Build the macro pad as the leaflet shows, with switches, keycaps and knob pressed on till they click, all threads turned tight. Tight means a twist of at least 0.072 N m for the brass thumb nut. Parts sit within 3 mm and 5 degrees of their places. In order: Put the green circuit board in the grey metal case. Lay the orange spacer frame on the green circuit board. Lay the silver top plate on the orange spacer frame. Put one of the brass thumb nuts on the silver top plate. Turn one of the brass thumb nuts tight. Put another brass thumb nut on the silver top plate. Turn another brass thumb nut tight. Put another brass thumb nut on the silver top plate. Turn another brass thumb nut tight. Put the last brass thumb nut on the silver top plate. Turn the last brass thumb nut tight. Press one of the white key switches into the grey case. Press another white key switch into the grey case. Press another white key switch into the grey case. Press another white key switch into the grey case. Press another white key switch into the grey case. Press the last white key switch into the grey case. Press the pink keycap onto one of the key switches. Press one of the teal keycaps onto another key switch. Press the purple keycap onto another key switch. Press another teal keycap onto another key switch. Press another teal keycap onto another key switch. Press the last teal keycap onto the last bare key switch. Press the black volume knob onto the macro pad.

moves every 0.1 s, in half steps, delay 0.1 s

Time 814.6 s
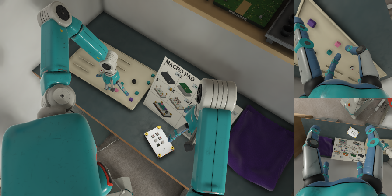C561 R539672316499600500475500597126t500427623i572500623m500572623r428500623e524650253 L463788432500600500446500416019t500516623i596500608m500484623r406500611e419676428

L439500613500480500500
L445504600500482500500
L461510571502488501500
L479516540
L493510517
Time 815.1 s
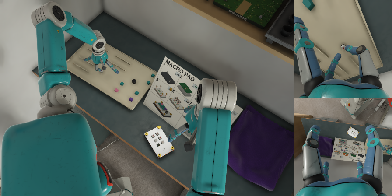C561 R539672316499600500475500597126t500427623i572500623m500572623r428500623e524650253 L450789456500600500460500408018t500516623i596500608m500484623r406500611e418677428

hold
hold
L499498497
hold
hold
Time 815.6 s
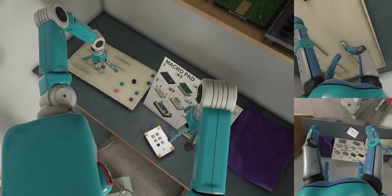C561 R539672316499600500475500597126t500427623i572500623m500572623r428500623e524650253 L450791458500600501460501408018t500516623i596500608m500484623r406500611e419678429

L498510499
L499522497
L501532498498498499500
L499536497
L498530499
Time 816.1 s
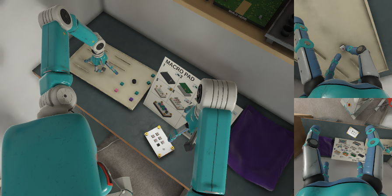C561 R539672316499600500475500597126t500427623i572500623m500572623r428500623e524650253 L450796458500600500461500408018t500516623i596500608m500484623r406500611e422681430

L498520499
L500510500
hold
hold
Lt500496500m500505500r498500498
Lt500495500m500506500
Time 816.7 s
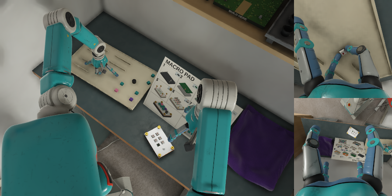C561 R539672316499600500475500597126t500427623i572500623m500572623r428500623e524650253 L449801458500600500461500408018t500516623i596500608m500484623r406500611e425684431

Lt500495500m500506500
Lm500503499
Lt500496497i499500501m500507496r498500498
Lt500495497i496500503m500508495r501500500
Lt500494497i495500504m500509496r502500502
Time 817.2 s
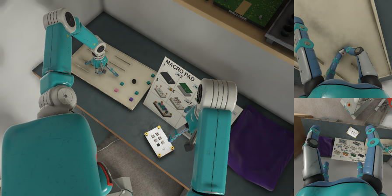C561 R539672316499600500475500597126t500427623i572500623m500572623r428500623e524650253 L450801458500600500461500408011t500512624i596500609m500488624r407500611e425684431

L498488499i495500504r502500502
L498478499i495500504
L500474500i495500504r501500501
L501476498i495500504
L499484497
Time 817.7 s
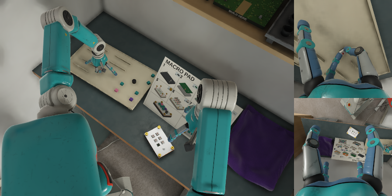C561 R539672316499600500475500597126t500427623i572500623m500572623r428500623e524650253 L449797458500600500461500408010t500512623i589500614m500488624r410500614e423682430

Li499500500
L500498500i502500499
hold
L501496498
L503486490500502500500
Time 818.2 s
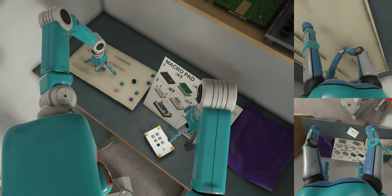C561 R539672316499600500475500597126t500427623i572500623m500572623r428500623e524650253 L450796458500600500461500408010t500512623i586500617m500488624r411500615e422681430

L511476478500504500500
L528476446500508500500
L544480413500512500500
L557488394500514500500
L562496385500514500500
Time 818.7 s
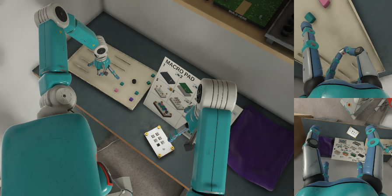C561 R539672316499600500475500597126t500427623i572500623m500572623r428500623e524650253 L455791447500600499455500411010t500512623i587500616m500488624r411500615e419677429

L565498382500516500500
L563498381500516500500e552516508
L567498383500514500500
L568498385500514500500
L572498386500514500500
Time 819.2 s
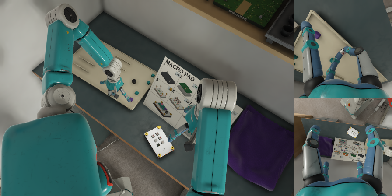C561 R539672316499600500475500597126t500427623i572500623m500572623r428500623e524650253 L473791415500600499443500418010t500512623i587500616m500488624r411500615e430681430

L575498388501514498500
L579498391498516499500e610536483
L581498396498516499500e618534472
L587498397500516500500e618534460
L588498400500514500500e612534450
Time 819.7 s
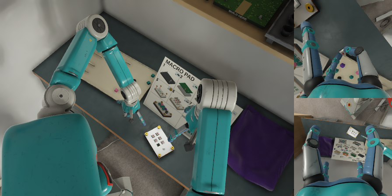C561 R539672316499600500475500597126t500427623i572500623m500572623r428500623e524650253 L494791385500600499432499427010t500512623i587500616m500488624r411500615e457690427

L590498401498514499500e607530440
L591498405498514499500e599526433
L587506412500514500500e587528429
L575516421501514498500e572532431
L548526448e545530449
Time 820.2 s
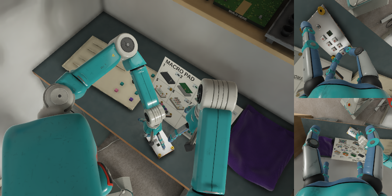C561 R539672316499600500475500597126t500427623i572500623m500572623r428500623e524650253 L518792360499600499422499437010t500512623i587500616m500488624r411500615e485698411

L520530477
L506518494
L500504500
hold
hold
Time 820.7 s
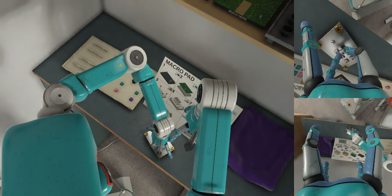C561 R539672316499600500475500597126t500427623i572500623m500572623r428500623e524650253 L525797353500600499420499440010t500512623i587500616m500488624r411500615e492704403

hold
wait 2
L498510499500504500500
L498520499
L498520499497502501500
L498512499
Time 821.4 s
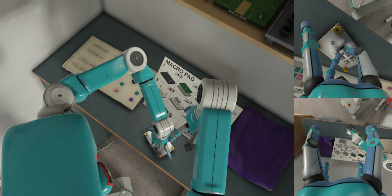C561 R539672316499600500475500597126t500427623i572500623m500572623r428500623e524650253 L525800353500600499419499441010t500512623i587500616m500488624r411500615e492705403

L498504499500500500500
hold
hold
hold
hold
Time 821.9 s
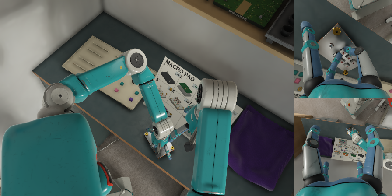C561 R539672316499600500475500597126t500427623i572500623m500572623r428500623e524650253 L525802352499600498419499441010t500512623i587500616m500489624r411500615e492706403

Lt500496499i501500499m500505498
Lt500499500i501500500m500501500
Lt500501500m500499500
Lt500502499i501500499m500497500
Lt500503499m500496500
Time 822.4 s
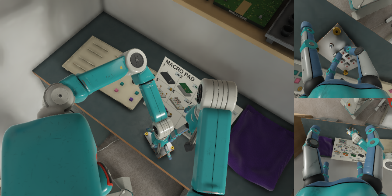C561 R539672316499600500475500597126t500427623i572500623m500572623r428500623e524650253 L525802352500600498419499441012t500514624i587500616m500489624r411500615e492706403

Li499500501
Lt500501500i498500502m500496501
Li499500501m500495501
Li501500500
Lm500494501
Lm500494502
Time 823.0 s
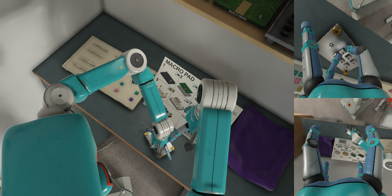C561 R539672316499600500475500597126t500427623i572500623m500572623r428500623e524650253 L525802352499600498419499441015t500516623i586500617m500487622r411500615e492706403

hold
L500494500m500493503
L500488500
L499484502t500494500i510500491m500497501r493500494
L499482502m500499500
L498484499t500494499m500502499
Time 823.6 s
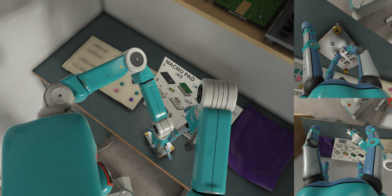C561 R539672316499600500475500597126t500427623i572500623m500572623r428500623e524650253 L525800353500600499419499441018t500515624i587500616m500483624r410500614e492705403

Lt500494500
Lt500495500m500501500
L498504499t500495500
L498510499t500498499m500503499
L498518499t500496497i502500498m500508497r500500499
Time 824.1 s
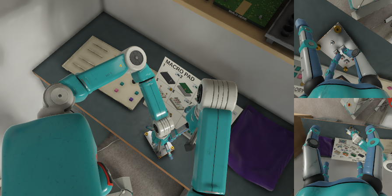C561 R539672316499600500475500597126t500427623i572500623m500572623r428500623e524650253 L525799353499600498419499441008t500505623i592500612m500485623r406500610e492704404

L498524499t500498500i504500496m500505500r498500498
L499532502
L503538505t500503503m500499501
L502538507t500504502i504500497m500504498r498500498
Lt500504502i501500499m500507496r501500500
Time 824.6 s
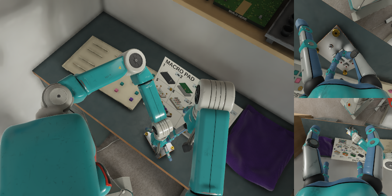C561 R538671316499600500475500597126t500427623i572500623m500572623r428500623e525649253 L524801352500600498419499441000t500498619i592500612m500487624r407500611e492707403

Li499500501r502500502
Li497500503r502500502
L504522508t500502502i498500501m500504498
L504496508t500500501i501500499m500501500r499500499
L504472508t500501500m500499500
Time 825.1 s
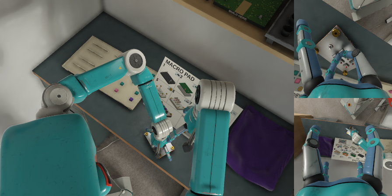C561 R539672316499600500475500597126t500427623i572500623m500572623r428500623e525650253 L524801352500600498419499441000t500500618i591500613m500488622r410500614e492707403

L503458505t500501499m500496501
L492448506500498500500t500506500m500494501
L475446519500496500500t500512503i502500498r496500497
L460452542500496500500t500513504i503500498m500498500
L434470569500494500500t500510503r496500497
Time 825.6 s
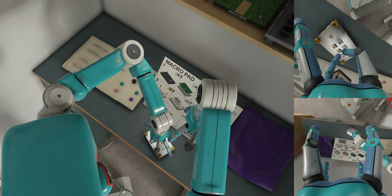C561 R539672316499600500475500597126t500427623i572500623m500572623r428500623e524650253 L520789357499600498420499439014t500511620i594500610m500483623r406500611e487698410

L413484588500494500500t500506502i502500498r498500498e415466570
L405494594500494500500e404470566
L405496596502494501500t500502501r498500498e397472560
L407498596502492501500e390472549
L412498600500492500500e387468538
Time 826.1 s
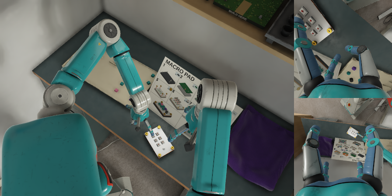C561 R539672316499600500475500597126t500427623i572500623m500572623r428500623e524650253 L499788380500600499424499435020t500517623i596500609m500483623r406500611e466691424

L415498603500494500500r497500497
L422498607502494501500
L430498614502494501500
L440500615500494500500
L452502613500494500500r497500497
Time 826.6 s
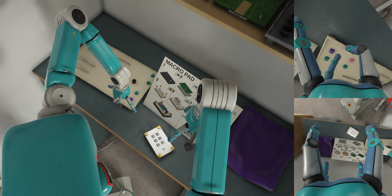C561 R539672316499600500475500597126t500427623i572500623m500572623r428500623e524650253 L478788408500600500428500431021t500517623i596500608m500483623r406500610e436682431

L463506597500494500500
L478512564
L487514534
L496506513502500501500
hold
